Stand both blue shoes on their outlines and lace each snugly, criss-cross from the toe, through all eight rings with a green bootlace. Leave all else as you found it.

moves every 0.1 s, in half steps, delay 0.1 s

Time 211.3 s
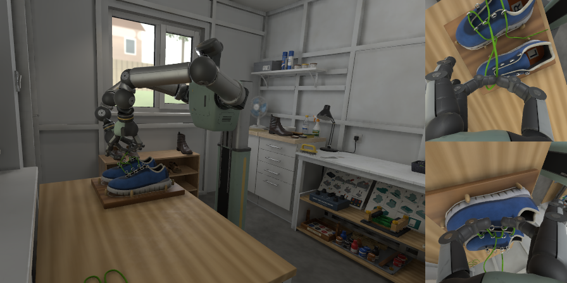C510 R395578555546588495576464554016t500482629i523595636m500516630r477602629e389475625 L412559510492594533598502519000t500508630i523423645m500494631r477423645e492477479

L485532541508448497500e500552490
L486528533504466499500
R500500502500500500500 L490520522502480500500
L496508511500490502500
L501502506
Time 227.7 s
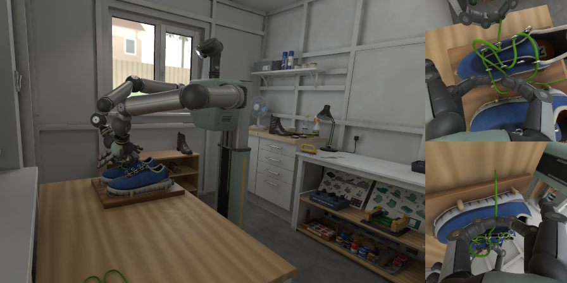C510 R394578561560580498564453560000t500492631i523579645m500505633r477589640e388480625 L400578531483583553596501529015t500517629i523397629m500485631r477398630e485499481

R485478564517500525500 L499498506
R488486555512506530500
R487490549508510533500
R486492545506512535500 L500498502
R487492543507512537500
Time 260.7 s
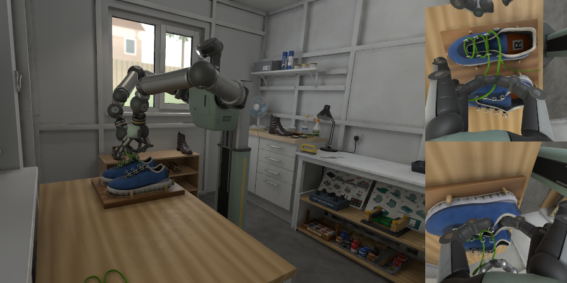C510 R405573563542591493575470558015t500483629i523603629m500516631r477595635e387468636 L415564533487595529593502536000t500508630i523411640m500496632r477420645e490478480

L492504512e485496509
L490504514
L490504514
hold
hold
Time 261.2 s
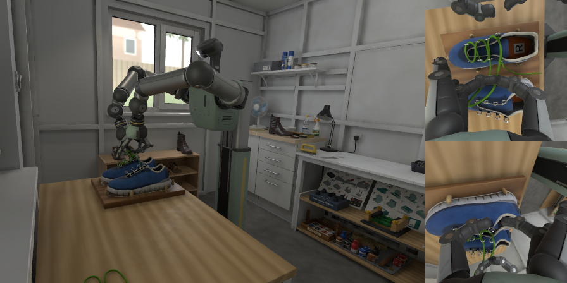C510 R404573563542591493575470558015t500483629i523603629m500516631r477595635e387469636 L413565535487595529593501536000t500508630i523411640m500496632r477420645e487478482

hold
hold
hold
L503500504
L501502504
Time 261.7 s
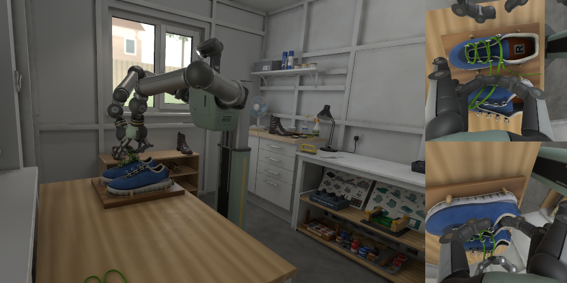C510 R405573563542591493575470558015t500483629i523603629m500516631r477595635e387469636 L413565535487595529593502536000t500508630i523411640m500496632r477420645e487478481

L499504506
L497506509
L496504509
L496502509
hold
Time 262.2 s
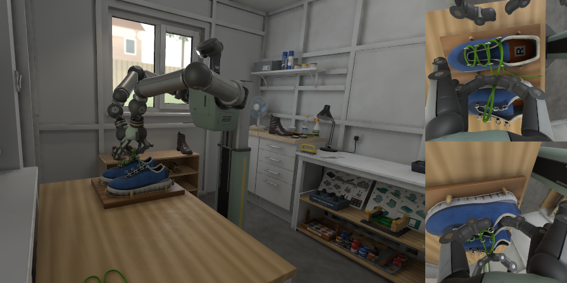C510 R404573563542591493575470558015t500483629i523603629m500516631r477595635e387469636 L412567537487595529593501536000t500508630i523411640m500496632r477420645e485479482

hold
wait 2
L499502504502498502500
L497506509507496503500
L496512513511492502500
L495514515513490504500
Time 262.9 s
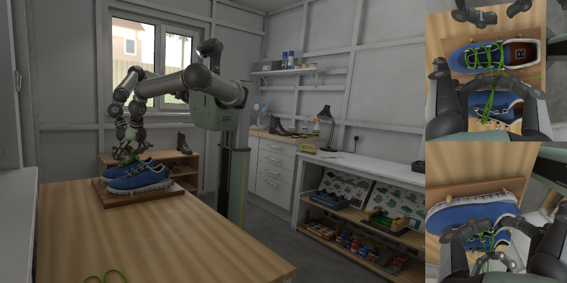C510 R404573563542591493575470558015t500483629i523603629m500516631r477595635e387469636 L411568538486594532592501538000t500508630i523411640m500496632r477420645e486482481

L494512513511492504500
L497508509509496503500
L499502506
L501500504502498502500
hold
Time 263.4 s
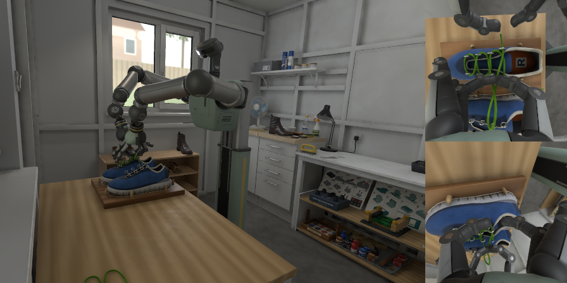C510 R405573563542591493575470558015t500483629i523603629m500516631r477595635e387469636 L410570541482591538590500543000t500508630i523411640m500496632r477420645e488485480

hold
hold
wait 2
R503500495499498504500
R504500489500498510500
R505502481501498514500
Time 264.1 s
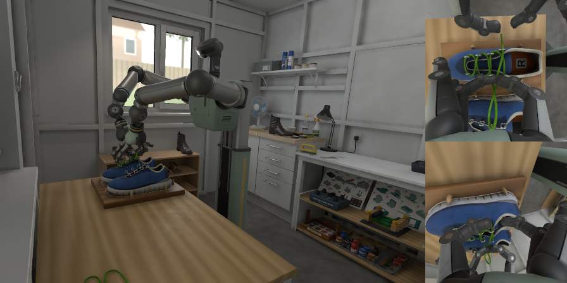C510 R405574562539592493576472559015t500483629i523603629m500516631r477595635e388468634 L410571541481591538590500544000t500508630i523411640m500496632r477420645e488486480

R506504477499498516500t500501500m500498500r500507494
R507506482498498513500i500499501m500497499
R505508493499498506500t500503499i500496504m500494497r500504496
R502506500t500500499i500500501m500499500r500504496
Rt500501500r500504496
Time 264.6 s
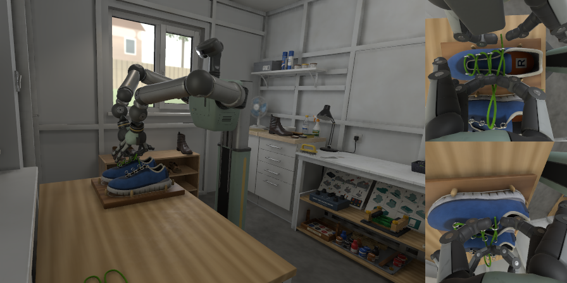C510 R406576558531595494577479561011t500484628i523601630m500512629r477599633e389467630 L410571541481591538590500544000t500508630i523411640m500496632r477420645e488486480

Rr500504496
R502498502i500501499m500499501r500505496
Rt500504500m500495500
Rt500505500
Rm500495500
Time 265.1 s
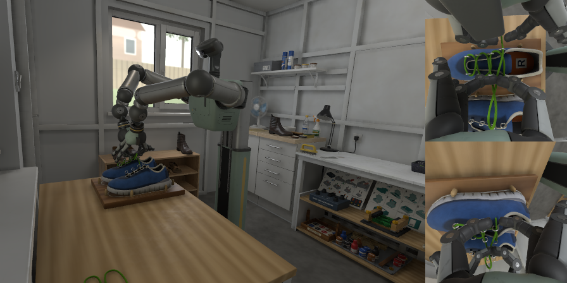C510 R406576558531595494577479561006t500486629i523601631m500510631r477601631e389467630 L410571541481591538590500544000t500508630i523411640m500496632r477420645e488486480

Rt500504500m500495500
Rt500504500i500502498m500495500
Rt500504500m500495500
Rt500504500m500494500
Rt500505499m500494499
Rt500503498i500502498m500495497
Rt500507495i500499500m500489492r500498501
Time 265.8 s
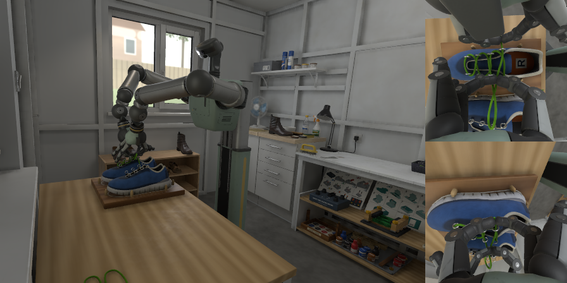C510 R406576558531595494577479561000t500490631i523600631m500505633r477602630e389467630 L410571541481591538590500544000t500508630i523411640m500496632r477420645e488486480

Rt500510493i500496503m500484489r500495504
Rt500511493i500494505m500484489r500492506
Rt500509494i500495504r500494505
Ri500496503r500496503
hold
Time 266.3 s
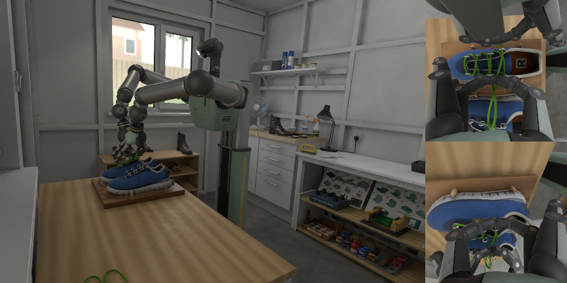C510 R406576558531595494577479561000t500491629i523591639m500503631r477590639e389467630 L410571541481591538590500544000t500508630i523411640m500496632r477420645e488486480

Ri500497502r500499500
hold
L500498502498502500500t500494495i500497498m500510492r500494497
Ri500499500r500502499 L498498502498504498500t500503498i500496497m500498496r500484490
Ri500498501 L496496503498504498500t500508500i500489491m500490498r500484490
R501498504500502502500i500498501 L496498503496506499500t500509499m500489499r500487491
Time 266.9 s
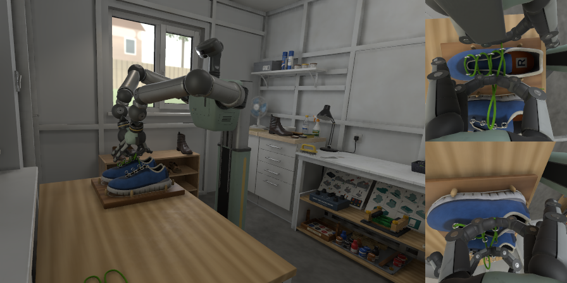C510 R406576558531595494577479561000t500491629i523588640m500503631r477586642e389467630 L409570541483591537591500542000t500510629i523408638m500493630r477409638e486485481

R499496514501506504500i500495503 L496498501496506499500t500508500i500490492m500490501r500489492
R493492530501512506500 L496500501496506499500t500504500i500493494m500495501
R487486549502520512500 L498500500496506499500i500494495r500495495
R483482564507526517500 L498500502496504499500
R484482570514524520500 L498500502i500496496r500497497
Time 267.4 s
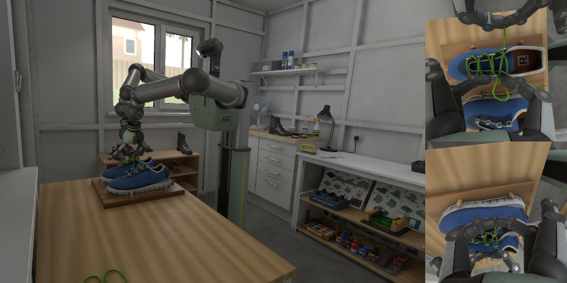C510 R402574567522597492586485548000t500491629i523583643m500503631r477589640e388464639 L408571541486593535593501537016t500517629i523400632m500484631r477400632e483483483

R486484568520518523500 L500502502
R486486559525514526500 Lr500496496
R487488553527512526500e513484473 Lr500496496
R486486557527510526500e512488476 Li500498498
R488488557524508522500e512486477
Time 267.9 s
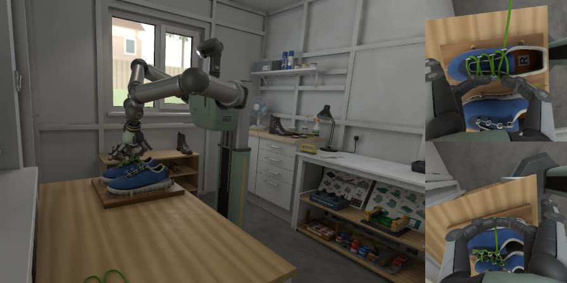C510 R398570584499599512594497534000t500491629i523583643m500503631r477589640e391457638 L408571540486593534593501537016t500518629i523402633m500484631r477400632e483484483

R487490553517506515500e510486490
R490492545 Li500498498
R492494534503500504500 Li500495496
R495496527502500502500
R499496514
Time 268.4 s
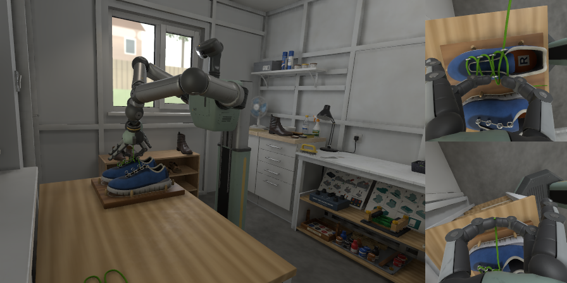C510 R394568595492598520595502531000t500491629i523583643m500503631r477589640e392455641 L408571541486593534593501537016t500518629i523401632m500484631r477400632e483484483

hold
hold
R502500502
hold
hold
R491502504
